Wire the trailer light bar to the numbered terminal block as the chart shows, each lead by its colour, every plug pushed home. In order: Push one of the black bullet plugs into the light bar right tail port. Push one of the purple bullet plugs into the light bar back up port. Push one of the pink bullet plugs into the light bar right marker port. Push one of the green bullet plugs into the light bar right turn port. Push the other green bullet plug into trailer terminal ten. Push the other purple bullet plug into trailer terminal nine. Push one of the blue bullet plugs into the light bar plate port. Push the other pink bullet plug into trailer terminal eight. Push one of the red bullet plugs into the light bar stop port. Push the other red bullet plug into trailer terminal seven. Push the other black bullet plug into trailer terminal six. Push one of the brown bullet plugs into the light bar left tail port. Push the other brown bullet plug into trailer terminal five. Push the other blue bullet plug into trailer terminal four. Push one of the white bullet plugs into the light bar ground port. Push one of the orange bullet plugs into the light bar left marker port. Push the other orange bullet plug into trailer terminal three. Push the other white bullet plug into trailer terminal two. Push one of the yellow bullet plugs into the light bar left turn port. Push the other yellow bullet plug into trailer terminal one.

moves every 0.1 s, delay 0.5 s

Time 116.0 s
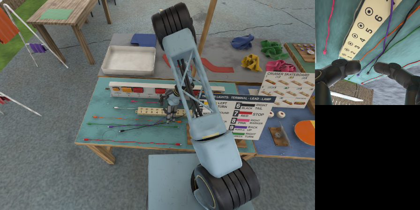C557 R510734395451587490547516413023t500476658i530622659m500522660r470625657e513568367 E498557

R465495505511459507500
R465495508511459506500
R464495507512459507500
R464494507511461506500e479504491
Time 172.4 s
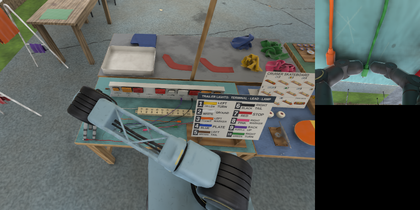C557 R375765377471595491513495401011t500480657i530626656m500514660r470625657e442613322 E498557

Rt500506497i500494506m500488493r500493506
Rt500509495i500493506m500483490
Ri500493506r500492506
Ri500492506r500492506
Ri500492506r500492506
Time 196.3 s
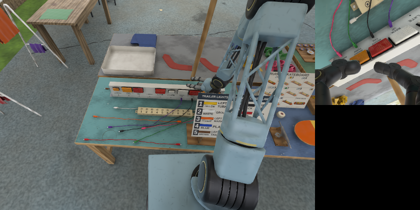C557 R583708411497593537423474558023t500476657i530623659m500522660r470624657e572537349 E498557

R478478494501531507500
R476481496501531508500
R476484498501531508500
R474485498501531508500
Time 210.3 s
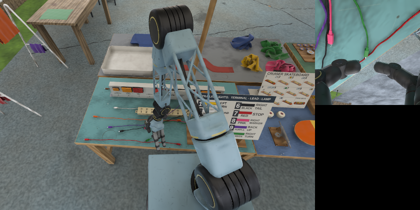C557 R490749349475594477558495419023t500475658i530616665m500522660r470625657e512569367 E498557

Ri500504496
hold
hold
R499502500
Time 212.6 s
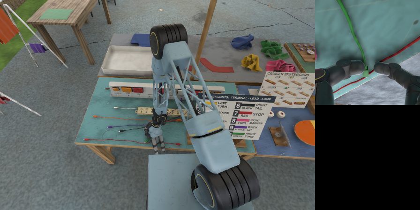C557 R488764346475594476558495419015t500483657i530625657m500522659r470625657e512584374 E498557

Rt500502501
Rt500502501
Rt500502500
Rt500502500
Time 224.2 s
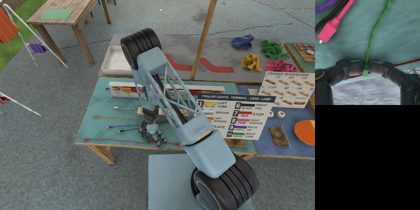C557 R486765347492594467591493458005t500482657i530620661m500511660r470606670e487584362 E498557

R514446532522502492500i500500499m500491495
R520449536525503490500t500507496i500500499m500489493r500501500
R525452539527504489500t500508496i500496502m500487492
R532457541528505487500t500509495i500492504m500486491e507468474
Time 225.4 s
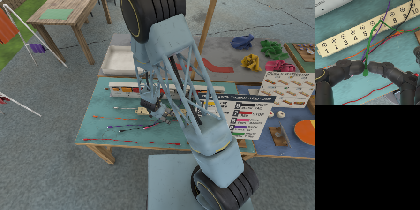C557 R507719380517591537587504450004t500482658i530598675m500510660r470595677e499541339 E498557

R550525514513504488500
R547529512512504489500
R543534509510503490500
R538539507509503492500e491574523
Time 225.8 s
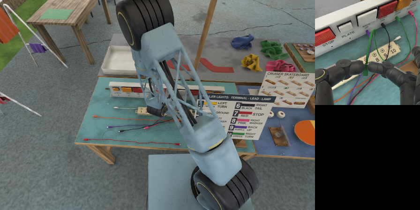C557 R530717393539570560582502443004t500482658i530595676m500510660r470595677e493554347 E498557

R532541505507502494500e495572519
R523540504504502496500e498559514
R513533502502501498500
R504520500
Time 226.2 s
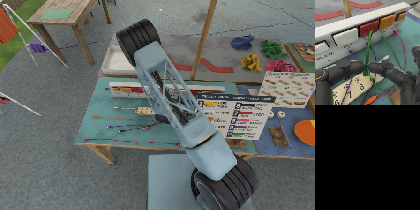C557 R550726400553551567579499438004t500482658i530595676m500510660r470595677e487578358 E498557

Ri500499500
Rm500487492
Rt500505497i500499500m500491495r500499500
Rt500504498m500493496
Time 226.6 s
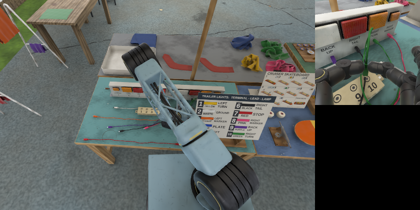C557 R563741402560540570577498436004t500482658i530595676m500510660r470595677e485604366 E498557

R503501499503500499500
R505502497506500498500
R505505496506501498500i500501500
R502508499
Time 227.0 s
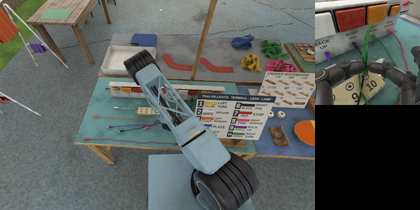C557 R564746402560539570576498435004t500482658i530594677m500510660r470595677e485610368 E498557

R498508503
R494504508
R491500510
R490499510
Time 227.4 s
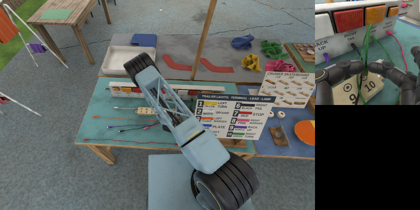C557 R566746402561534572576500435004t500482658i530594677m500510660r470594677e484613368 E498557

R494496506
R500491500t500505498m500492496
R507489494
R510491490t500504498m500495498r500501499
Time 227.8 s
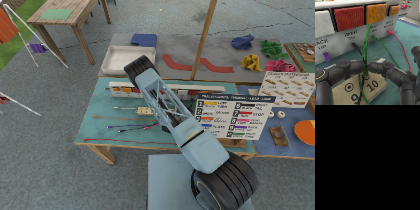C557 R564748403562533572576500435004t500482658i530595676m500510660r470594677e484617368 E498557

R508495492t500505498m500494497
Rt500506497m500492496
R501499499t500507497m500490495
Rt500508496m500489494e497502498
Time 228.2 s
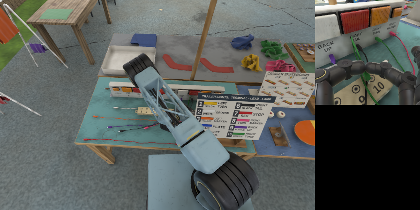C557 R563746405562533572576500435000t500485657i530595676m500505658r470594677e484615367 E498557

R500500500t500508496m500488493
Rt500505497i500494502m500493496r500493503
R499498500t500502499i500493503m500497499r500492503
R493487500t500499499i500502499m500502499r500501500
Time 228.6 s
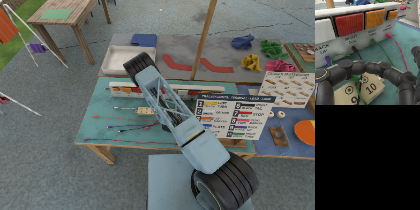C557 R565744402562533572576500435000t500486657i530595676m500505658r470594676e484613368 E498557

R486474501500501501500t500492501i500517491m500511501r500521490
R485474503498511506500t500488502i500526486m500518502r500532482
R490484504496524512500t500489501i500520488m500516502
R495493506495532518500t500493500i500516489r500515489
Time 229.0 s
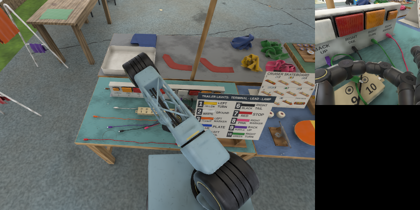C557 R565744402562533572576500435000t500487657i530592677m500505658r470592677e484613367 E498557

R497496506496534523500t500497500i500512490r500508493
R498497506499533527500m500501500
R500497506501533529500t500500501
R501497505504531531500t500501500m500499500r500503497
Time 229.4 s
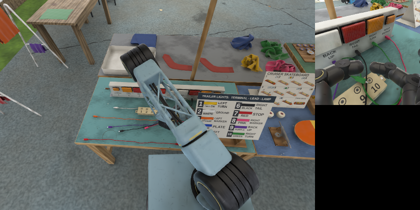C557 R561736403566537565569503428015t500479658i530610668m500517660r470613666e484602366 E498557

R501496504506530533500
R502497503510529534500t500501500e565461496
R503497503512528534500t500501500
R503498502511523530500
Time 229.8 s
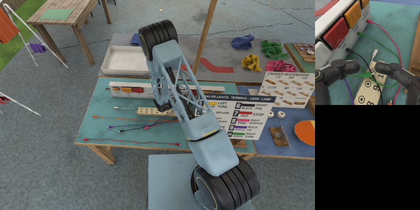C557 R559735404573561532528516405026t500474658i530623658m500523660r470622659e503580369 E498557

R502499501508518525500
R502500500507516521500
R502501500504515518500e538492497
R502502500501513515500
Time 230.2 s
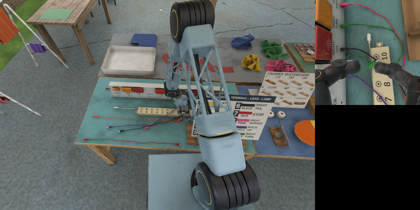C557 R558735405549586514478528406024t500475658i530624657m500523660r470622659e528564369 E498557

R502502502498511512500
R502502503496510510500e556504500
R501502502496510510500
R501503502496510510500e555509498
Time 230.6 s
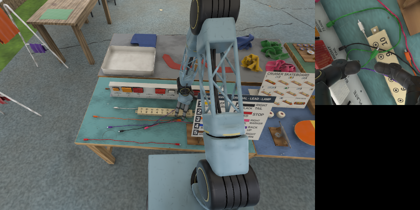C557 R558734405523596516446527420024t500475658i530624657m500523660r470622659e542556366 E498557

R501503502496512510500
R499505504495518511500
R499506505495522512500
R500505504497517509500
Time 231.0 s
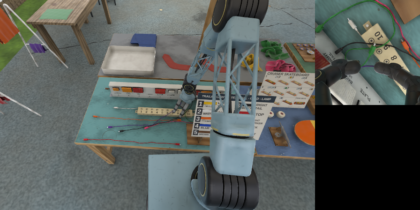C557 R558735406511599510431515429023t500476658i530624657m500522660r470622659e561556366 E498557

R500502502499508505500
hold
hold
hold
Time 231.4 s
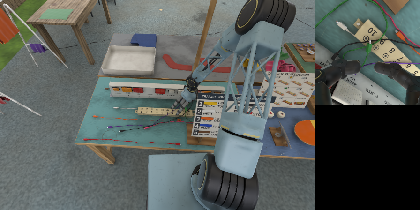C557 R558736407499600504417501445023t500476658i530624657m500522660r470622659e582560365 E498557

hold
R498516502498499503500
R496531504496498506500
R497540505495498509500
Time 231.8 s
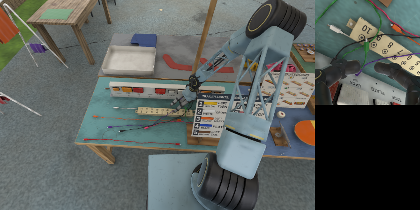C557 R557737408493600502411495454023t500476658i530624657m500522660r470622659e592564364 E498557

R497535506496498509500
R497528503498499506500
R498522501
R499514500
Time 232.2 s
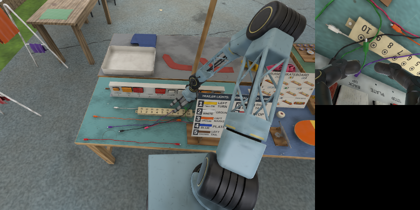C557 R557741409491600501412492454023t500476658i530624657m500522660r470622659e594566365 E498557

R500508499
hold
R500501500
hold
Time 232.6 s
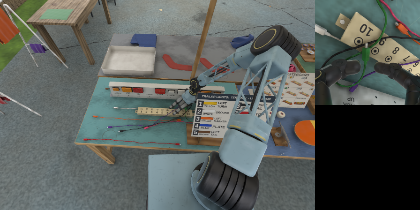C557 R555754410481598495414481452023t500476658i530624657m500522660r470622659e608586368 E498557

Rt500501500m500498500r500502498
Rt500504500m500495500
hold
Rt500504500m500495500r500503497
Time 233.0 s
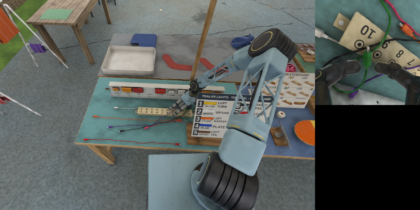C557 R555757410481598496414481452023t500476658i530624657m500522660r470622659e608589369 E498557

Rt500504500m500495500
Rm500495500
Rt500504500m500495500
Rt500504500m500495500
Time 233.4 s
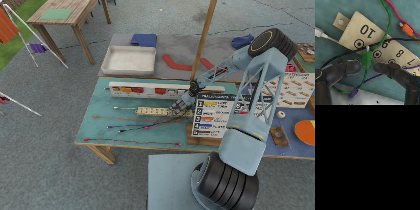C557 R555757410481598496414481452019t500477658i530624657m500520660r470621660e608589369 E498557

Rt500504500m500495500
Rt500500499m500499499
Rt500502498i500498502m500496497r500502498
Rt500504497i500495505m500492495r500498501
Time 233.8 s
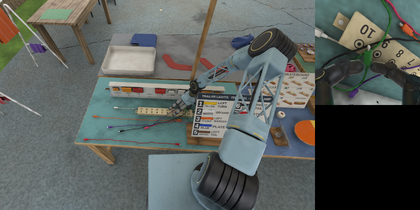C557 R555757410481598496414481452010t500481658i530624657m500514660r470621660e608589369 E498557

Rt500502498i500493506m500496498r500496503
Rt500503499i500492506
Ri500493505m500497499
Rt500503499i500492506m500496499r500502498
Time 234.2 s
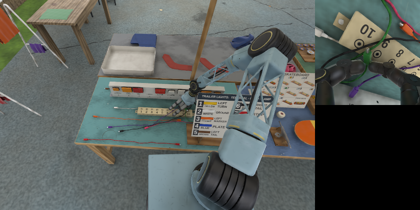C557 R555757410481598496414481452005t500483658i530624657m500511660r470621661e608589369 E498557

Rt500503499i500492505r500500499
Rt500504499i500492505m500494498r500499501
R500494498t500503499i500492505m500495498r500499500
R500483496i500492505m500495497
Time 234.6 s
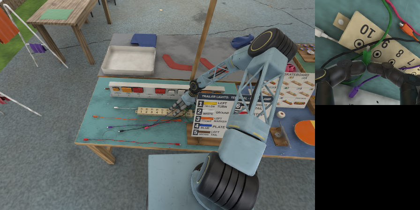C557 R555757410481598496414481452001t500485657i530616664m500509658r470613667e608589369 E498557

R500474495i500492505
R500471494t500504499i500493504m500494497r500502498
R500471494
R500471494
